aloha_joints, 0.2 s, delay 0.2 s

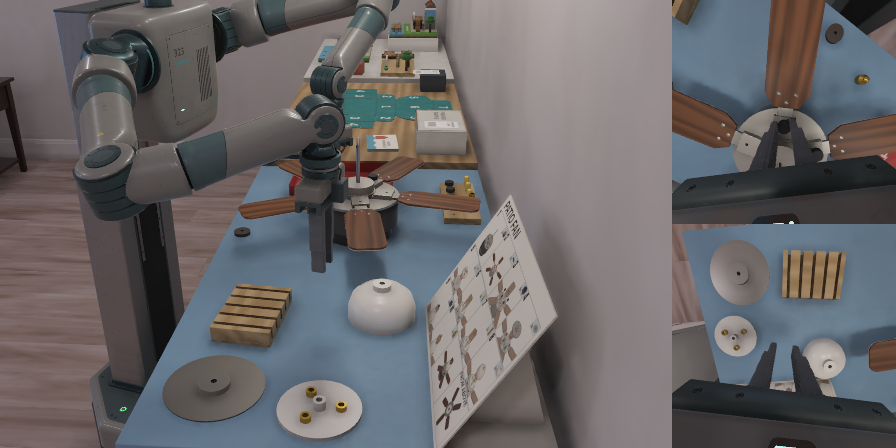R joints 68 55 -59 98 -101 104 -144, 604 -400 197, 0 0 -100, -4 100 0, 28. L joints 107 20 -122 126 -92 59 -22, 446 64 139, 0 0 -100, -83 56 0, 21. Torso joints 713. Base. Camera 994 -1384 771, -31 85 -43, 94 34 -1
[1.866, 0.341, -2.134, 2.195, -1.610, 1.033, -0.384, 0.17, 1.183, 0.967, -1.025, 1.717, -1.761, 1.817, -2.510, 0.22, 0.713, 0.000, 0.000, 0.000]

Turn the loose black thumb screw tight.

[1.875, 0.338, -2.149, 2.193, -1.606, 1.018, -1.470, 0.00, 1.182, 0.967, -1.026, 1.716, -1.761, 1.816, -2.511, 0.22, 0.714, 0.000, 0.000, 0.000]
